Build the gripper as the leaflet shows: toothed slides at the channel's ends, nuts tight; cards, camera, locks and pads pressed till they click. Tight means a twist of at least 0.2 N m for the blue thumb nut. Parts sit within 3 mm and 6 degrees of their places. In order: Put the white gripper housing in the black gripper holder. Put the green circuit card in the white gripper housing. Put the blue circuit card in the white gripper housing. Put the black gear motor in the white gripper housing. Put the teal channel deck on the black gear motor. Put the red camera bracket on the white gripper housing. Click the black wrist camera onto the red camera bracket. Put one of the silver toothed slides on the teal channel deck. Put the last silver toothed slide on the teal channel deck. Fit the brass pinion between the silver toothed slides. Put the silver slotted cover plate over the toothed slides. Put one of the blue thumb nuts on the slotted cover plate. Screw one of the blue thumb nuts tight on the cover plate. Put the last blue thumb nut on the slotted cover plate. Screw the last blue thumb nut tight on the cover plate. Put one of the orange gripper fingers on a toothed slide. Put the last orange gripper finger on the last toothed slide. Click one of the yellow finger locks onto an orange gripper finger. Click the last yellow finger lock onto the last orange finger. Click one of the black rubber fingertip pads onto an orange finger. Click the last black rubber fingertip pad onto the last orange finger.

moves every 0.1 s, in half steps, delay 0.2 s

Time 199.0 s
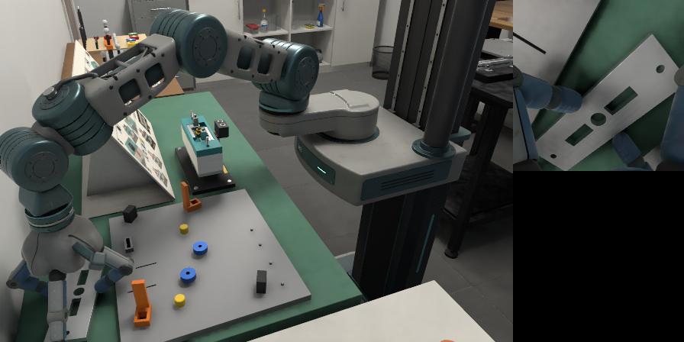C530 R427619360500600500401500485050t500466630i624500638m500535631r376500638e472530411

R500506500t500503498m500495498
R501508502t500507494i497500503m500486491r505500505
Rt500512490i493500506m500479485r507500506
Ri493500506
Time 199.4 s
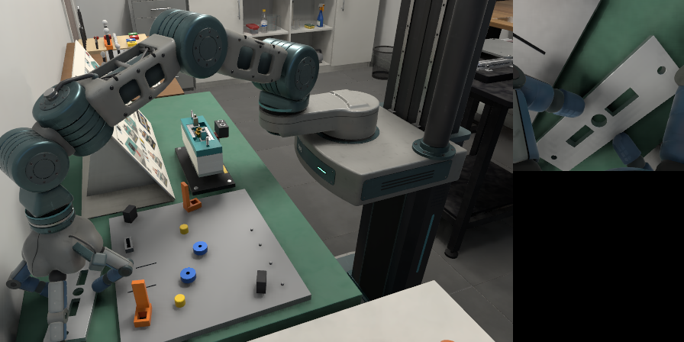C530 R427619360500600500401500485045t500469628i624500638m500533629r375500637e472530411

Rt500513490i493500506m500481485
Rm500480484
R500510500t500513489
Rm500479483
hold
R501508502
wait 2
R501504502
R501496502
R501488502
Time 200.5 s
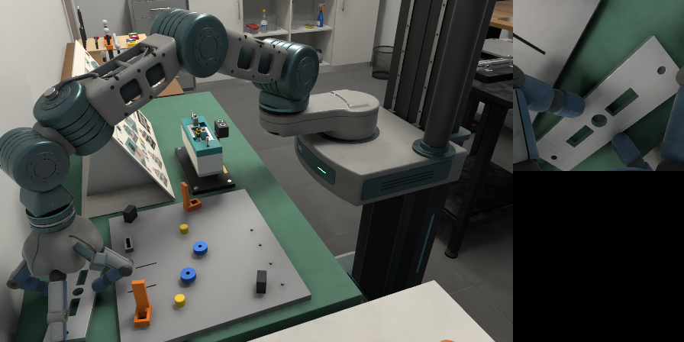C530 R427619360500600500401500485045t500469628i624500639m500533629r376500638e472530411

R501482502t500514489i493500506r507500506
R503476501i493500505r507500505
R504470501i493500505m500479482r507500505
R512464504i493500505m500478482r507500505
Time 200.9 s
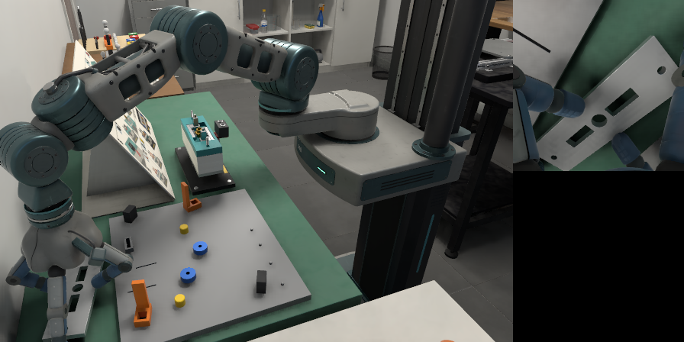C530 R427616361500600499401500485045t500469628i616500645m500534630r383500644e473528412

R515464507i493500505r507500505
R512476504i493500505r507500505
Ri493500504r507500504
Rr507500504
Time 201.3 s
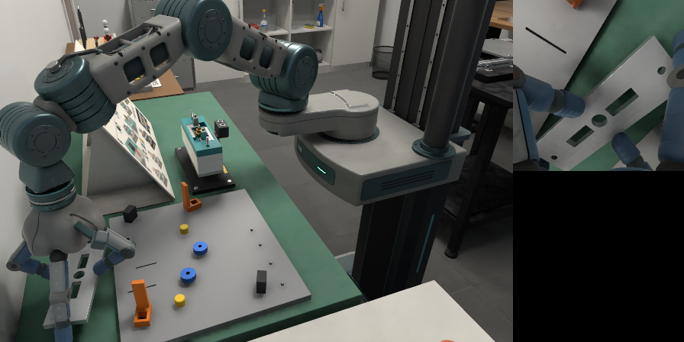C530 R429610362500600499401500485045t500469628i608500651m500534630r391500650e475523414

Ri497500502r508500504
Ri495500503m500478481
R507488508
R518470521i496500502
R533446539
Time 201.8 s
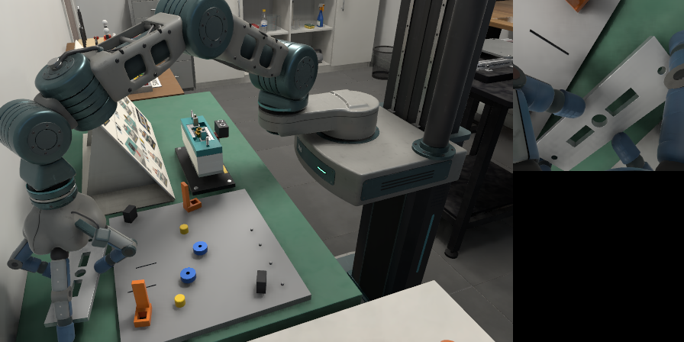C530 R429610361501600499401500485045t500469628i607500651m500534630r394500651e475523413

R546426554
R553416562i494500503
R555414568502498499500
R554418575502494499500
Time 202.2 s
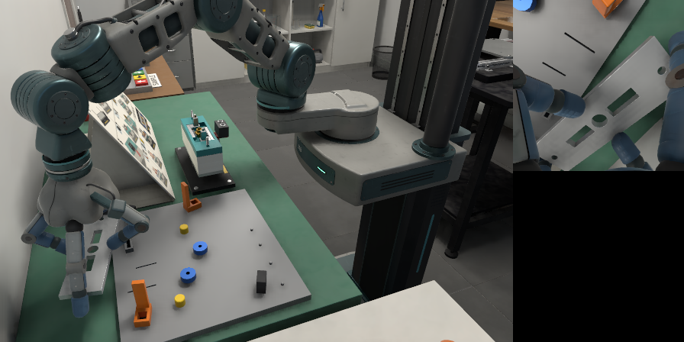C530 R437598370500600499401500485045t500469628i606500651m500534630r395500651e482509425

R552424581501492497500i493500504
R547434592501492497500
R539446601502494499500
R534462609502492499500
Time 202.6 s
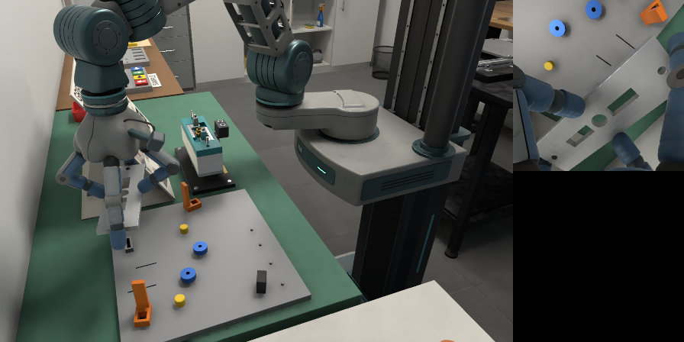C530 R448582386500600499402499481045t500469628i605500652m500534630r395500651e493496443

R526478616502492499500
R521494620502492499500
R519504621501492497500t500513490i494500503e537490593
R521510620501492497500
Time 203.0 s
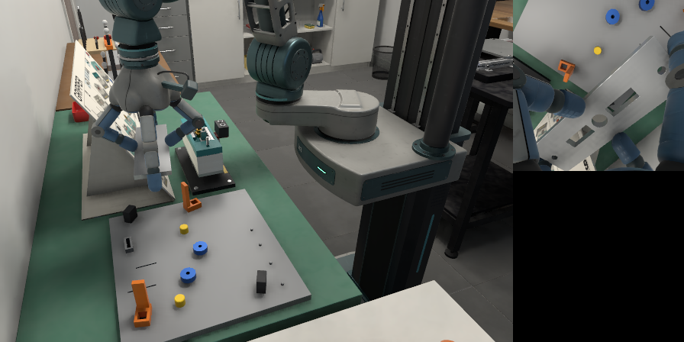C530 R455575408499600499403498475045t500469628i606500652m500534630r395500651e503490464

R521516620502492499500
R526520616500492500500
R527524613500492500500i493500504m500478480
R527524607
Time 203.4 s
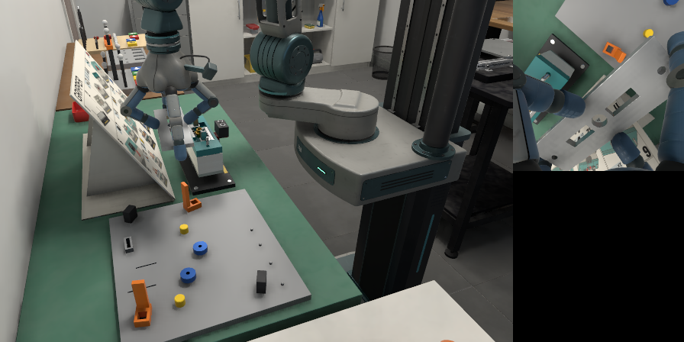C530 R459578433499600499405498469045t500469628i605500652m500534630r395500651e513489481

R523522591502496499500
R518518570
R511512551i494500503
R507508532
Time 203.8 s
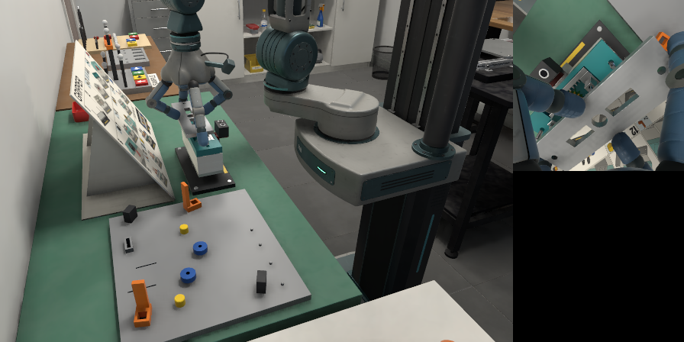C530 R465583454499600498406498465045t500469628i605500652m500534630r395500651e522489492

hold
hold
R500498500i493500504
hold
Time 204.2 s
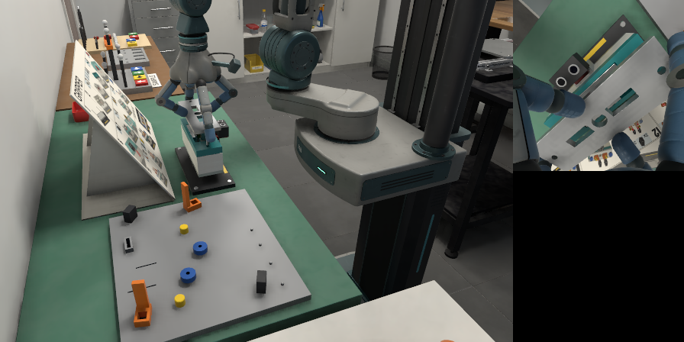C530 R466585460499600499406498466045t500469628i605500652m500534630r395500651e523489493

hold
R500502500
R499506498i494500503
R501510497
R502510499
